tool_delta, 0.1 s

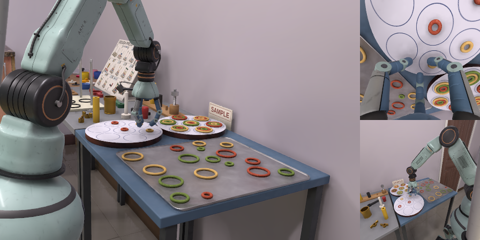R -109 351 1244, -1 100 0, 53 0 85, 36, tips 0 -26 146, 22 13 146, -23 13 146. Base. Camera 419, 1 26 96, 100 -5 0

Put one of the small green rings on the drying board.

R446507499500499490501t500500500i500500500m500500500 B500500500
